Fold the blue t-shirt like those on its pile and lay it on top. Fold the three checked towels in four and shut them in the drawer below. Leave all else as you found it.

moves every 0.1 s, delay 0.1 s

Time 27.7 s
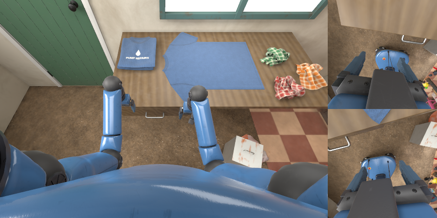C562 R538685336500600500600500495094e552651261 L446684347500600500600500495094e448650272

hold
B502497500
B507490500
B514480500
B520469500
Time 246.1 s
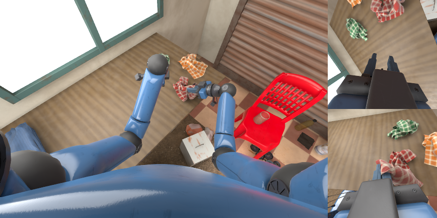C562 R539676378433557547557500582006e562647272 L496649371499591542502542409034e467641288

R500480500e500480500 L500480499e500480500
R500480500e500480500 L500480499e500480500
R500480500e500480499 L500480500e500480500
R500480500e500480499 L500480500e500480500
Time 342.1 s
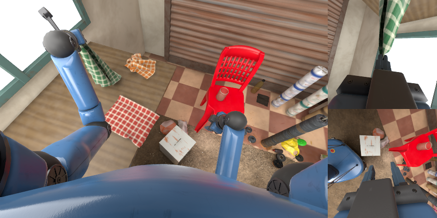C562 R563681324490594533555478580047e553651231 L408599392471547583407508463002e436636299

R500476500e500480502 L500476500e499478503
R500480500e500480500 L500480500e500480500
R500481500e500480500 L500481500e500480499
R500479500e500480500 L500479500e500480500
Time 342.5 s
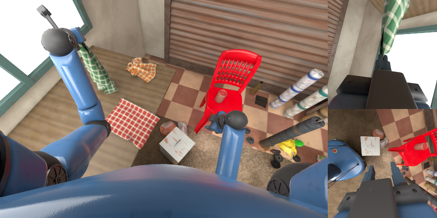C562 R563679323490594533555478580047e553651231 L408598392471547583407508463002e436635300

R500480500e500480500 L500480499e500480499
R500481500e500480500 L500481499e500480499
R500480500e500480500 L500480500e500480500
R500480500e500480500 L500480500e500480500
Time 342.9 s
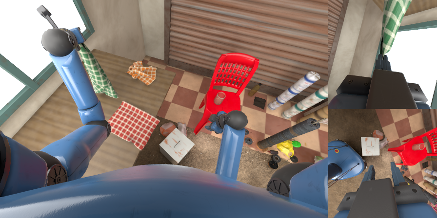C562 R563680324490594533555478580047e553651231 L408598392471547583407508463002e436635300

R500480500e500480499 L500480500e500480500
R500480500e500480499 L500480500e500480500
R500481499e500480499 L500480500e500480500
R500480499e500480500 L500479499e500480500
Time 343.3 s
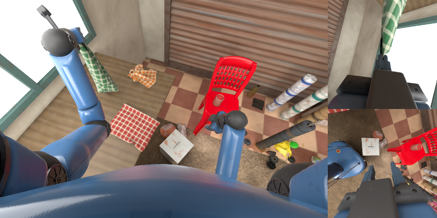C562 R563679324490594533555478580047e553651231 L408598392471547583407508463002e436635300

R500480500e500480500 L500480499e500480500
R500483500e500480499 L500483500e501482497
R500489500e499482498 L501489500e501486495
hold
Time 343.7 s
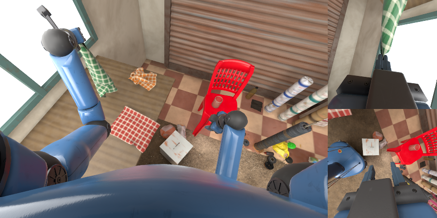C562 R563680324490594533555478580047e553651231 L408599392471547583407508463002e436636299

hold
R500499500
hold
hold
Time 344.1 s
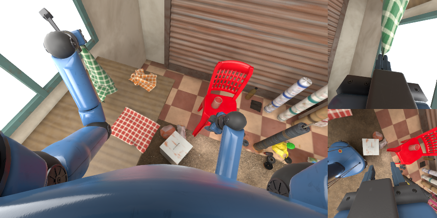C562 R563681323490594533555478580047e553652230 L408600392471547583407508463002e436637298

hold
hold
hold
hold
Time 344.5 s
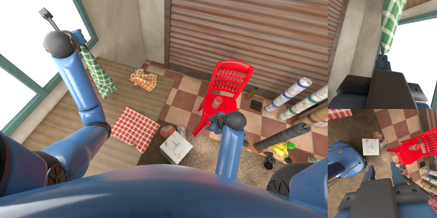C562 R563681324490594533555478580047e553652230 L408600392471547583407508463002e436637298

L500499500
hold
B497501502
B491504506
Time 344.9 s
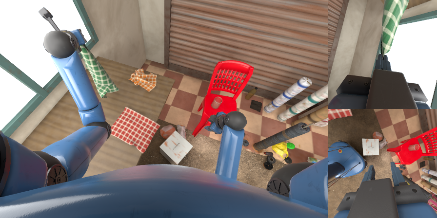C562 R563681323490594533555478580047e552652230 L408600392471547583407508463002e436637298

B482507511
B473510516
B465513520
B459516524
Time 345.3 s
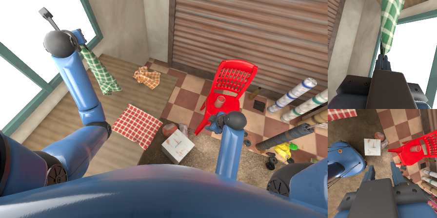C562 R563682323489594532555479580047e551652227 L408600391471548583407507463002e433637294

B454518528
B450520531
B446521533
B444521534
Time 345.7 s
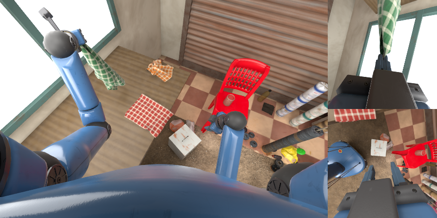C562 R563681323490594533555478580047e551652228 L408600392471547583407508463002e433637294

B443520534
B444520534
B445520534
B449520532
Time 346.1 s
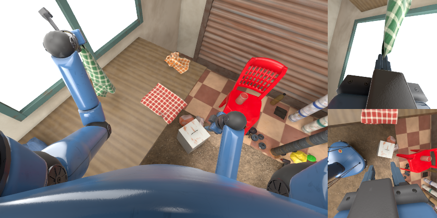C562 R563681324490594533555478580047e552652229 L408600392471547583407508464002e434637295

B453518528
B459516525
B466513521
B473511517
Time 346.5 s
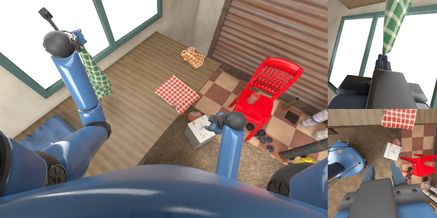C562 R563681324490594533555478580047e553652230 L408600392471547583407508464002e435637297

B481508512
R502501502 B489504507
hold
hold
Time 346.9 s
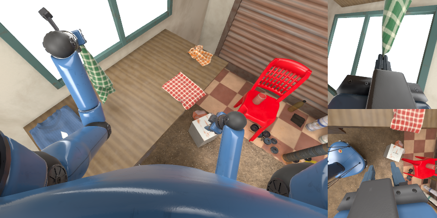C562 R563681324490594533555478580047e553652232 L408599392471547583407508464002e437637300

hold
hold
hold
hold
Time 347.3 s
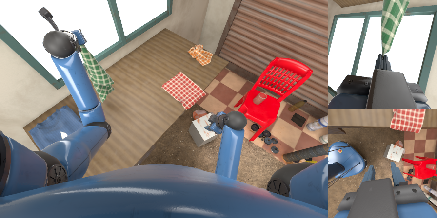C562 R563681323490594532555478580047e552652230 L408600392471548583407507463002e435637298

B500500500
hold
hold
hold
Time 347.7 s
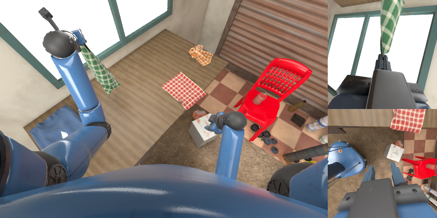C562 R563681324490594533555478580047e553652231 L408599392471547583407508464002e436637299

hold
hold
R493498501502500502500 L504499498500501500500
R486497504503500505500 L509498497501502500500
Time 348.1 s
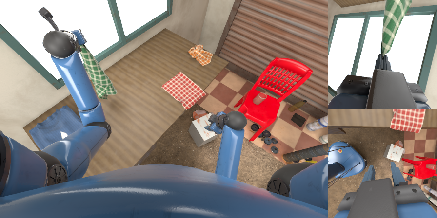C562 R563681324489594533555478580047e553652230 L408600392471547583407508464002e436637298

R482497506504501507500 L512498497501502499500
R481496508505501508500 L513498498501502499500
R479495509505500509500 L515499498500503500500
R477495509506500510500 L517499497500503500500
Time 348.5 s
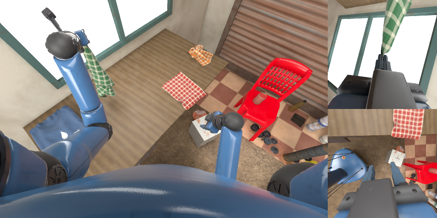C562 R555680327480590539559479578047e553651229 L414599391475546585406509467002e438638298

R474495509506501510500 L518498496501503499500
R472494509507501511500 L518497495501504499500
R471494509507501512500 L520497495501504499500
R471494510507501512500 L521497496501504499500
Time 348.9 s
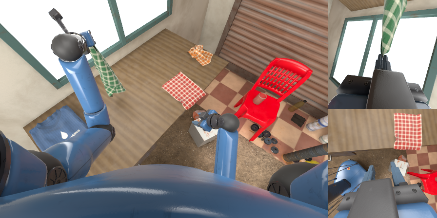C562 R543677331467581548563481576047e554651226 L422598389480546586404510472002e441639296

R469493511508501512500 L522498496501505499500
R469492512508501513500 L522498496501505499500
R468492512508501513500 L522497495501504499500
R468493511508501513500 L522497495501504499500
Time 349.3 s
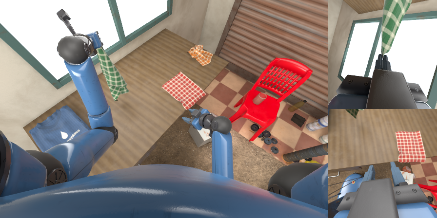C562 R530674336454568557567485572047e556651224 L431597387486545588403512479002e444640295

R469492511508500513500 L522497496502505499500
R470492511508500513500 L522497496502505499500
R470492511508501513500 L522497496501505499500
R471492510508501512500 L521498496501504499500
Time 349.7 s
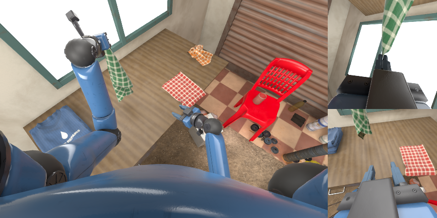C562 R516671341443551565570490570047e558651225 L441596385493543590402513486002e447641294

R472492509508501512500 L520498496501504499500
R473493509507501511500 L519497496501504499500
R475494509506501510500 L518497496501504499500
R478494508506500510500 L517498496501504499500
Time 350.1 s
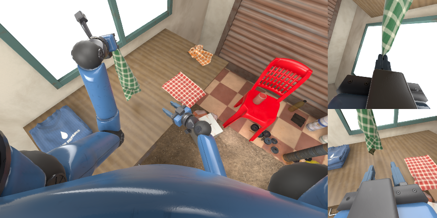C562 R504668346437533570573494568047e560651227 L450595383499542591401515492002e450641293

R480494507506500509500 L515498496501503499500
R481494506505501508500 L514498497501503500500
R483494506504501507500 L512498497501503500500
R486496505504500506500 L510498498
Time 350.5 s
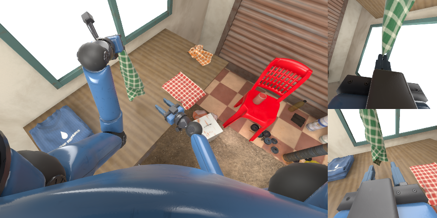C562 R495666349434519573574499567047e560652231 L456595382503541591401516497002e452642292

R492498502 L506499499
L502500500500501500500
hold
hold
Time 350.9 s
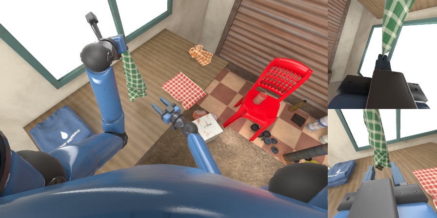C562 R492665350434514573574500567047e560652232 L458594382505540591401516498002e452642292

L500499499
hold
hold
hold
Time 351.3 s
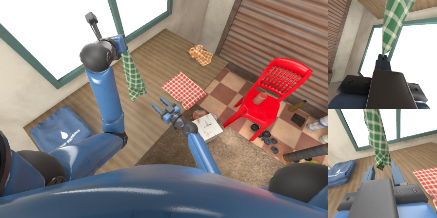C562 R492665350434514573574500567047e560652232 L458594381505540591401516498002e452642292

hold
hold
hold
hold
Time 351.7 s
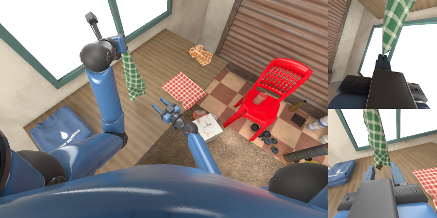C562 R492665350434514573574500567047e560652232 L458594381505540591401516498002e452642292

hold
hold
hold
hold
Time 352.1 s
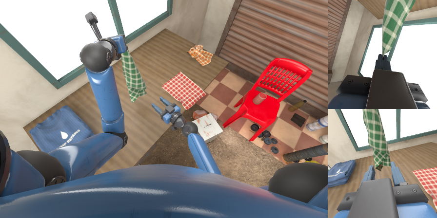C562 R492665350434514573574500567047e560652232 L458594381505540591401516498002e452642292

hold
hold
hold
hold
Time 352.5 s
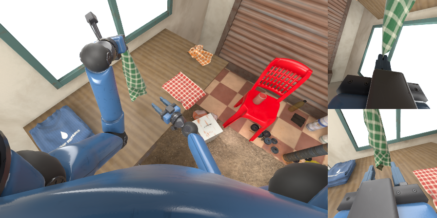C562 R492665350434514573574500567047e560652232 L458594381505540591401516498002e452642292

hold
hold
L501500500500498497500
L501500500500496494500
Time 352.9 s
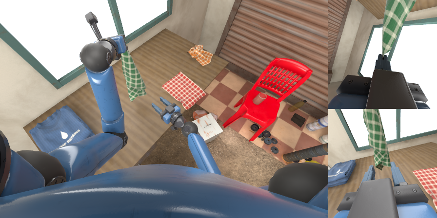C562 R492665350434514573574500567047e560652232 L458594381505540591401516498002e452642292

L502500501500495492500
L502500501500494491500
L502500500500494490500
L502501500500494489500
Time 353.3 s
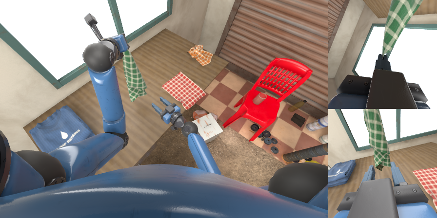C562 R492665350434514573574500567047e560652232 L459594382502540592405529489002e453642292

L502501501500493489500
L502501501500492488500
L502500501500491487500
L502501501500491486500
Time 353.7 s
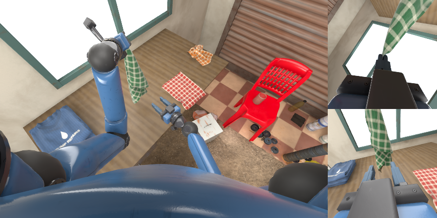C562 R492665350434514573574500567047e560652232 L460595382499540592413545479002e455642292

L503501501500491486500
L503501500500491486500
L503501500500490485500
L503501501500490485500
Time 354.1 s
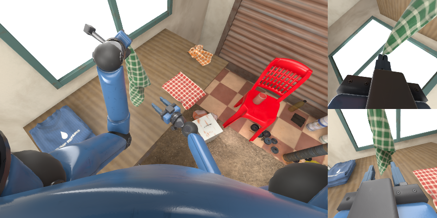C562 R492665350434514573574500567047e560652232 L461596383495541591429562468002e457642292

L503501501500490485500
L503501501500490485500
L503501501500491485500
L503501501499491485500
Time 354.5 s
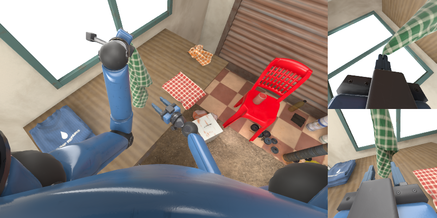C562 R492665350434514573574500567047e560652232 L463596383491543590450576458002e459641293

L503501500499491486500
L503501500500491487500
L503501501500492487500
L502501501500492487500
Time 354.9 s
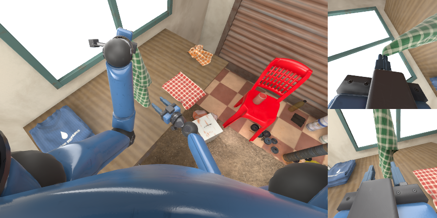C562 R492665350434514573574500567047e560652232 L464597384488546588474584453002e461640295

L502501500500492488500
L502501500500493489500
L502500500500494490500
L502500500500494491500
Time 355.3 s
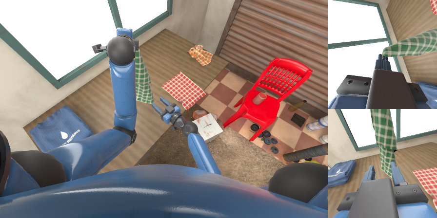C562 R492665350434514573574500567047e560652232 L465597384487548587494587451002e462639296

L502501500500495492500
L502501500500496493500
L501500500500497496500
hold
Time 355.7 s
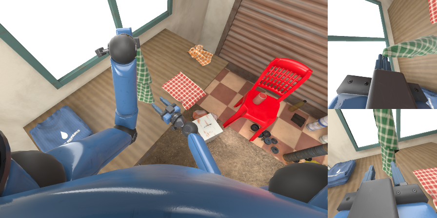C562 R492665350434514573574500567047e560652232 L465598384486550586508587451002e462638296

hold
hold
hold
hold
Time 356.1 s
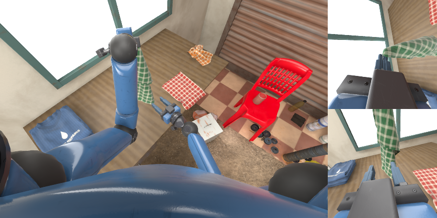C562 R492665350434514573574500567047e560652232 L466598384486550585508587451002e462638296

hold
hold
hold
hold
